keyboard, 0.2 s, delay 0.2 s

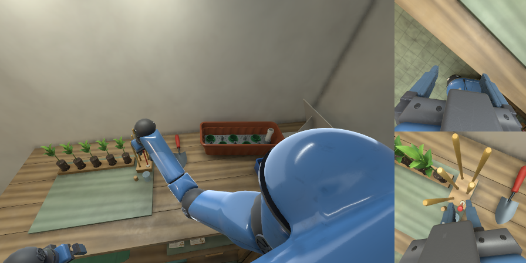R -259 624 535, -30 90 31, 72 0 69, 26. L -443 715 121, -16 97 20, 78 0 62, 94. Base. Camera 793, 0 68 73, 100 0 0

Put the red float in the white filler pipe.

R> x24
